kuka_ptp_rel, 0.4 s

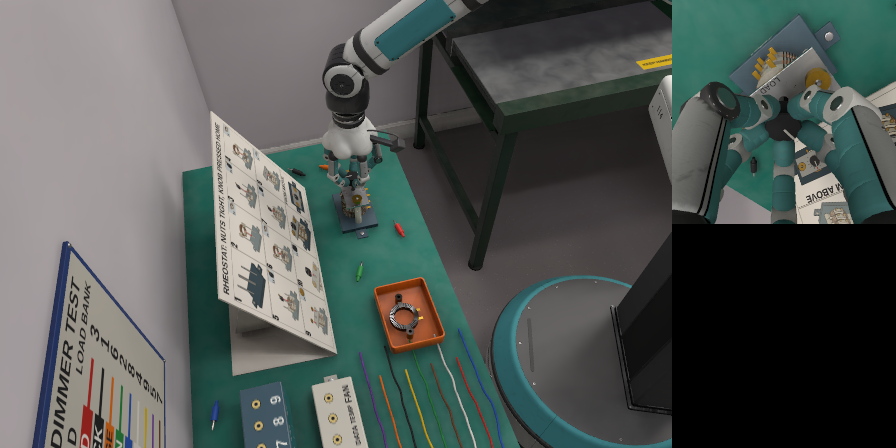R joints 0 53 78 1 49 -20, 701 0 117, 1 1 -100, 95 32 1, 21, tips 0 -19 145, 17 -6 146, 10 15 145, -11 15 146, -18 -6 146. Torso joints 753. Camera 555 717 884, 16 -60 -78, -98 -17 -7

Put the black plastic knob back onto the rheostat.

PTP_REL {A1 0.07, A2 0.47, A3 0.25, A4 0.36, A5 -0.86, A6 -0.26}
GRIP(6.3)
SET_little({little_x 0.1, little_y 1.5, little_z -1.0})
